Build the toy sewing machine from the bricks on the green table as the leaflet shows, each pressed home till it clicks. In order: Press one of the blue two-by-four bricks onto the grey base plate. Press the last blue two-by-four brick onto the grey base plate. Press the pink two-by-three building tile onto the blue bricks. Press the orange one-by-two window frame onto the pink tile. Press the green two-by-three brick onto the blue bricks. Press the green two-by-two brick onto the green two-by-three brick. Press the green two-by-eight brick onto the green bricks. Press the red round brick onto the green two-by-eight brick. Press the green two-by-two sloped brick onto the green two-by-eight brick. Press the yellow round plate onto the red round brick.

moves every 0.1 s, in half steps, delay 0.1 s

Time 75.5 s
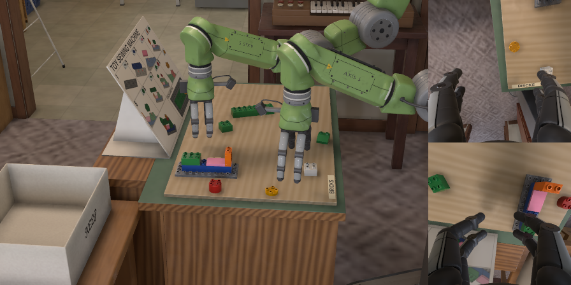C528 R489693643499600500509500400050t518467646i518533647m482533646r482467646e563648657 L542683578500600500527500596126t518574647i518426647m482426647r482574647e616643574

R537506600501474499500
R536506598501476499500
R534510591501480499500
R529512579501484499500
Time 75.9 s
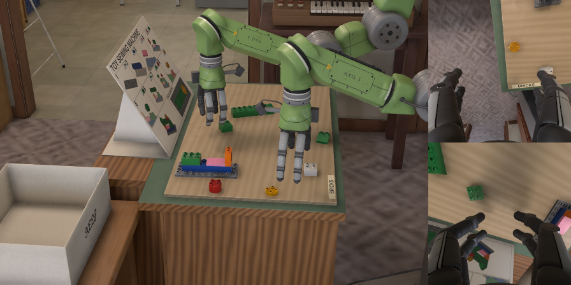C528 R496695663500600500527500404050t518467646i518533647m482533646r482467646e571652666 L542683578500600500527500596126t518574647i518426647m482426647r482574647e616643574

R522516554e520500520 Le497502500
R513516530
R508512512
hold
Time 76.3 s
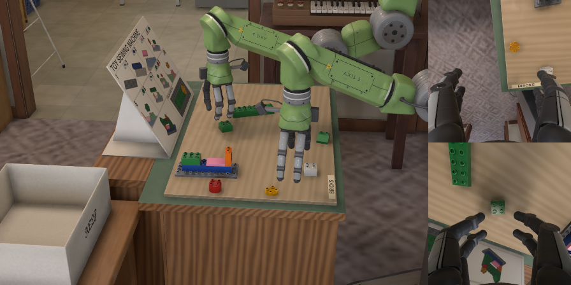C528 R500698676501600500533500406050t518467646i518533647m482533646r482467646e575653671 L542683578500600500527500596126t518574647i518426647m482426647r482574647e616643574

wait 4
R501498499
hold
hold
hold
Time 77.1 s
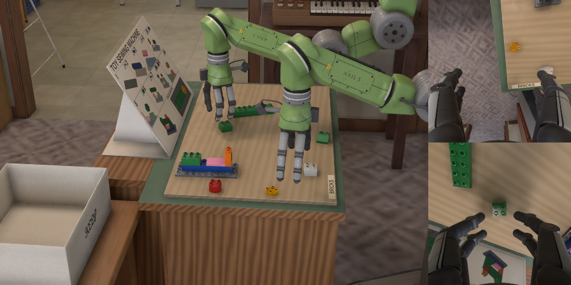C528 R500699676501600500533500406050t518467646i518533647m482533646r482467646e575653671 L542683578500600500527500596126t518574647i518426647m482426647r482574647e616643574

R501508499499498501500
R501520499
R503536497500498500500
R501542499501498501500
R503536500
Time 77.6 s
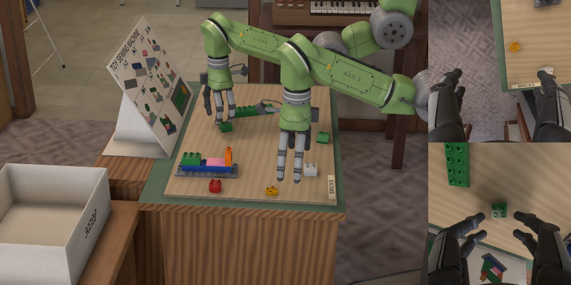C528 R500703676500600500534499406050t518467646i518533647m482533646r482467646e576655671 L542683578500600500527500596126t518574647i518426647m482426647r482574647e616643574

R503524500
hold
R501502499
hold
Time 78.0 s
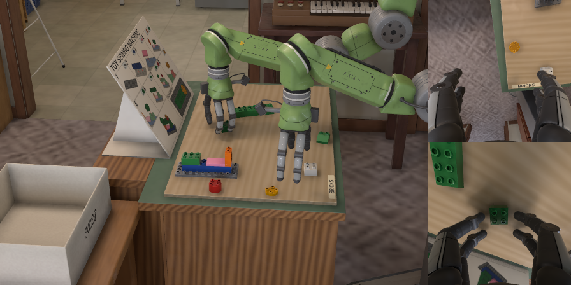C528 R500709676500600500535500406050t518467646i518533647m482533646r482467646e577657671 L542683578500600500527500596126t518574647i518426647m482426647r482574647e616643574

hold
R503500500t500502501i500497500m500498501r500502501
R503502500t500507501i500491500m500492501r500508501
Rt500511500i500488500m500489500r500512500
Rt500512500i500487500m500488500r500513500
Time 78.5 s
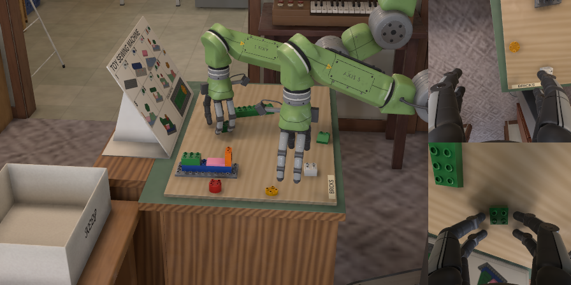C528 R500709676500600500535500406041t518471647i518528647m482529647r482471647e577657670 L542683578500600500527500596126t518574647i518426647m482426647r482574647e616643574

Rt500513500i500487500m500487500r500513500
Rt500504500i500498500m500494500r500505500
Rt500511495i500483493m500486494r500514494
Rt500522489i500467483m500474486r500526485
